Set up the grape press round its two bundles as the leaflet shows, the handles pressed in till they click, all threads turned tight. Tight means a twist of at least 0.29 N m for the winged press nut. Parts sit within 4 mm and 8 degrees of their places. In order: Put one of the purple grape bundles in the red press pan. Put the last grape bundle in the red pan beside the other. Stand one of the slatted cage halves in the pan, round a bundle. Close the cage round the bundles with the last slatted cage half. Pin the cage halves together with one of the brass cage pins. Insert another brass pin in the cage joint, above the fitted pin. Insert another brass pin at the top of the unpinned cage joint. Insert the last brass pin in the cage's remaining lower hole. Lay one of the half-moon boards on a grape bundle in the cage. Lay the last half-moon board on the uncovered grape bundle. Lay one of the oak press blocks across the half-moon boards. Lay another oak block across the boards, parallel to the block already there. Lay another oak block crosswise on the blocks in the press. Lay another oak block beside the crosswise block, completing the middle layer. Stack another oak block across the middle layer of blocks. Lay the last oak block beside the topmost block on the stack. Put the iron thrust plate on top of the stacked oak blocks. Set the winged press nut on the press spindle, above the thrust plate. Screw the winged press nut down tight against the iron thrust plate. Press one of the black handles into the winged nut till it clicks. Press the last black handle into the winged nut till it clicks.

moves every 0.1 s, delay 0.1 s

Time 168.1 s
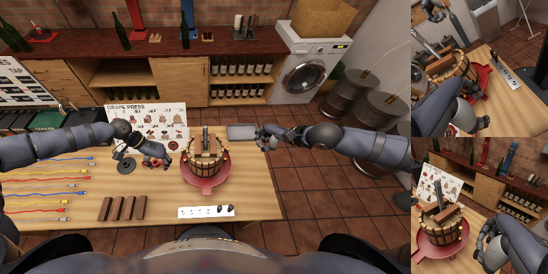C555 R549627328461592490474500597000t518539605i519551607m506544568r490541561l479540555e634557262 L447657318493597478400492497042t515482624i524425625m507425625r490460566l479461559e377572281 E500555

L473538476500501501500
L473540477
L474542478
L475542479
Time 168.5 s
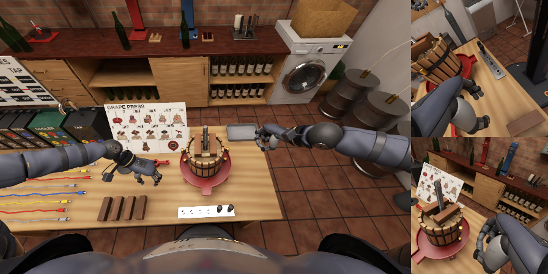C555 R549626328462592490474500597000t517540606i519551607m506544568r490541561l479540555e634557262 L435673307492597478400492498042t515482624i524425625m507425625r490460566l479461559e374576274 E500555

L477538480
L479533482e502512493
L485524487e502508496
L492514492
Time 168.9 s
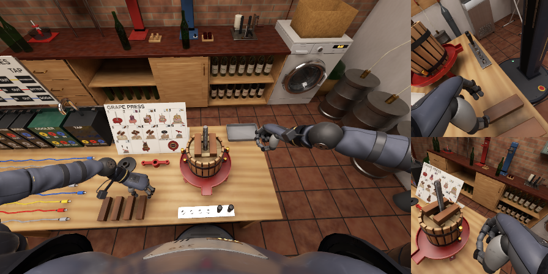C555 R549626328462592490474500597000t517540606i519551607m506544568r490541561l479540555e634557262 L425690298492597478400492498042t515482624i524425625m507425625r490460566l479461559e374583269 E500555

L497506496
hold
L500500499
hold
hold
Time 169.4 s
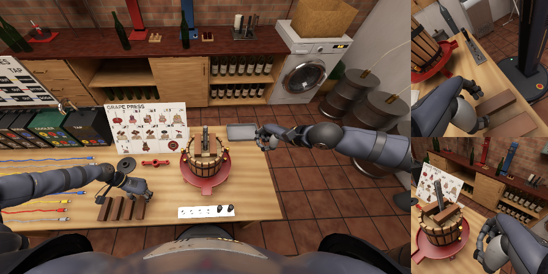C555 R549626328462592490474500597000t517540606i519551607m506544568r490541561l479540555e634557262 L422694296492597478400492498042t515482624i524425625m507425625r490460566l479461559e375584269 E500555

L500503500501500501500
L501507500
L501513499
L501516500t500496500i500503500m500504500
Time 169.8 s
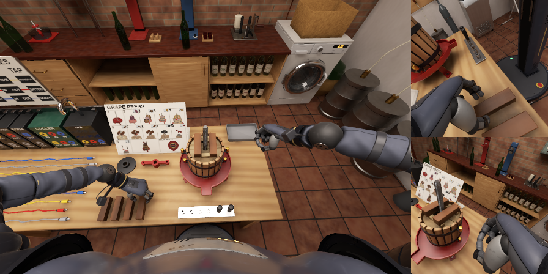C555 R549626328462592490474500597000t517540606i519551607m506544568r490541561l479540555e634557262 L423696296491597479400491498042t515482624i524425625m507425625r490460566l479461559e375585269 E500555

L500514500t500495500i500504500m500505500
L500509500t500495500i500504500m500505500
L500505500t500496500i500504500m500505500
Lt500496500i500504500m500505500
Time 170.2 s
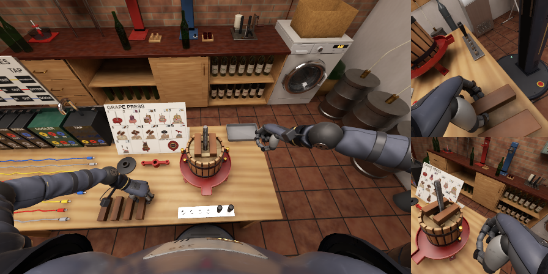C555 R549626328462592490474500597000t517540606i519551607m506544568r490541561l479540555e634557262 L423701296492597479400491498032t515477624i524429625m507430625r490460566l479461559e378589269 E500555

Lt500496500i500504500m500505500
Lt500501500i500504500m499500500
Rt500501499 Li500504500m500500499
Lt501496499i500501500m500503499
Lt501488497i500502499m500506498r500500498l500500499
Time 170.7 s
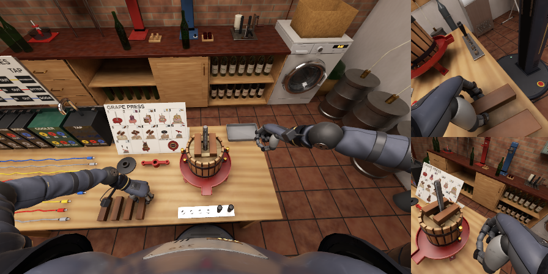C555 R549626328462592490474500597000t517540606i519551607m506544568r490541561l479540555e634557262 L423702296492597479400491498029t515477625i524434625m506432626r490460566l479461559e378590269 E500555

Ri501499499 Lt502482496i499505499m499509498r500500497l500500497
L500499500t501481495i499507498m499509497r500500497
L501494501500499500500t501483496r500500497l501500497
L502488502500497500500m500510496r500500497
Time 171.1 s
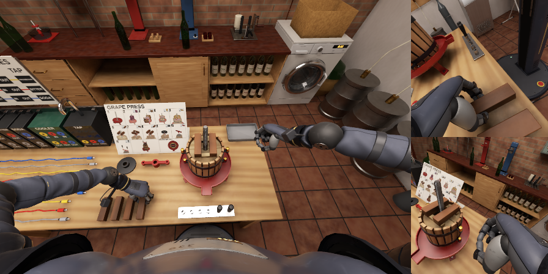C555 R549626328462592490474500597000t517539606i520551607m506544568r490541561l479540555e634557262 L423701296491597479400491498025t515474624i524433625m506434626r490460563l479461557e378589269 E500555

L510479506500492500500r500500497l501499498
L519470509500488500500r500500497l500500498e490480501
L524465512500484499500e490477503
Ri500498500 L526463513499482499500r500499497l500500498
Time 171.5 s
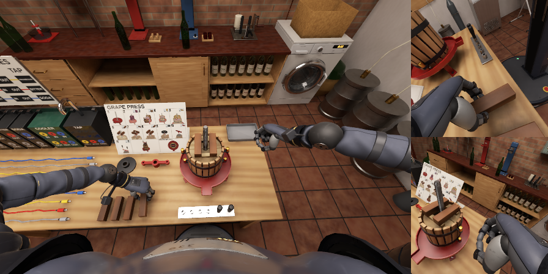C555 R549626328462592490474500597000t517539606i520551607m506544568r490541561l479540555e634557262 L427693298494597478401491487025t515474624i524434625m506434625r490460560l479460554e375584269 E500555

L527462513499482499500
Rt501502499 L527461513500482499500
L526461513499482499500r499499499l500499499
L527461513499482499500
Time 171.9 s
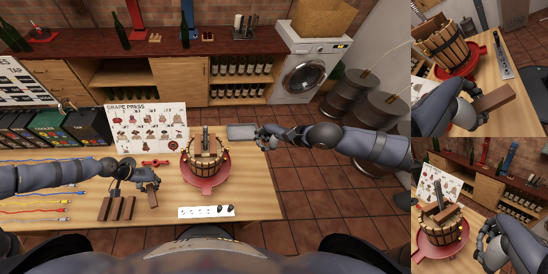C555 R549626328462592490474500597000t517539606i520551608m506544568r490541561l479540555e634557262 L439676304501597477408492461025t515474624i524434625m506434625r490459557l479460552e371574270 E500555

L527462513499482499500
L528462513499481499500r500499499l500499499
L528463513499481499500
L528464513500482499500
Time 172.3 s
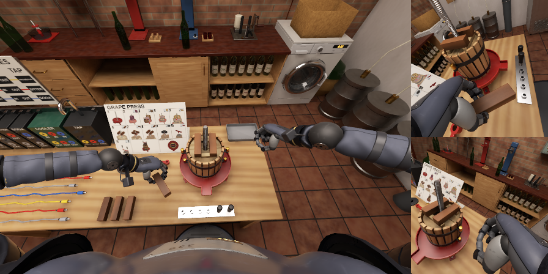C555 R549626328462592490474500597000t518539606i520551608m506544568r490541561l479540555e634557262 L451659309508597478422492438025t515474624i524434625m506434625r490458557l478459551e370568271 E500555

L530465514500482499500
L532467515499481499500
L534469516499481499500
L536471517500482499500
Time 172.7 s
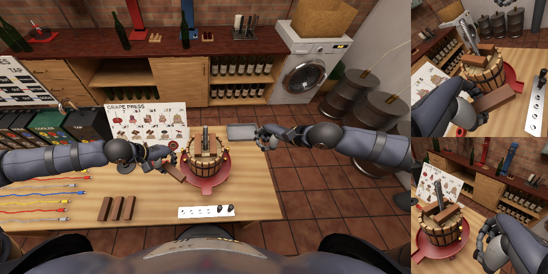C555 R549626328462592490474500597000t518539606i520551608m506544568r490541561l479540555e634557262 L464644316515597481442493419025t515474624i524434625m506434625r490458556l478458551e372571275 E500555

L536472517500482500500e525510532
L536474516500482500500
L532481516500482499500
L527489515500482499500
